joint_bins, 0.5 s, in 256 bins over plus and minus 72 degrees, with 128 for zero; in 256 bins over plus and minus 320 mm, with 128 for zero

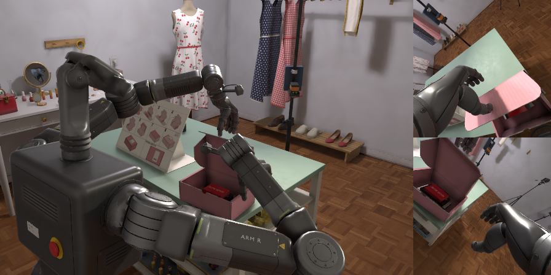R joints 69 60 -44 136 56 -91 55, 441 -215 992, 17 2 -99, 98 12 17, 64, tips 15 7 124, 22 86 125, 4 86 125, -13 86 122, -28 89 109. L joints 114 5 -91 52 84 -83 47, 637 9 1060, -16 1 -99, -99 1 16, 62, tips 15 -8 124, 21 -86 126, 4 -86 125, -13 -86 122, -27 -88 110. Torso joints 228. Base. Camera -345 -671 1516, 73 57 -37, 62 -79 0

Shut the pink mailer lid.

128 128 128 128 128 128 128 170 128 128 128 128 128 128 128 128 128 128 128 128 128 128 128 121 131 127 135 135 122 132 167 128 128 128 128 128 128 128 128 128 128 128 128 128 128 128 128 128 128 128
